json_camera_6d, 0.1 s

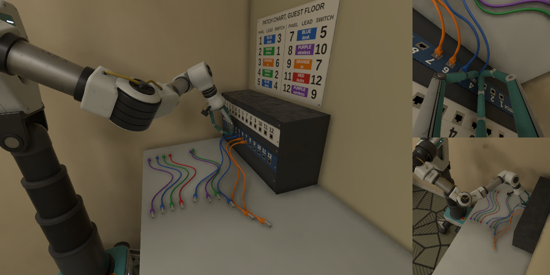R 108 -24 890, 44 73 52, -42 -34 84, 2, tips 0 -14 197, 7 -1 201, 1 -1 199. Base. Camera 1262, -6 -92 -40
{"arm": {"position": [0.108, -0.024, 0.890], "rotation": [-0.795, 0.586, -0.155, -0.417, -0.342, 0.842], "gripper": 0.002, "thumb": [0.000, -0.014, 0.197], "index": [0.007, -0.001, 0.201], "middle": [0.001, -0.001, 0.199]}, "base": [0.000, 0.000, 0.000]}

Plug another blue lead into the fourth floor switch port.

{"arm": {"position": [0.105, -0.021, 0.889], "rotation": [-0.793, 0.588, -0.158, -0.420, -0.340, 0.842], "gripper": 0.026, "thumb": [0.000, 0.001, 0.192], "index": [-0.026, -0.015, 0.185], "middle": [0.025, -0.015, 0.185]}, "base": [0.000, 0.000, 0.000]}
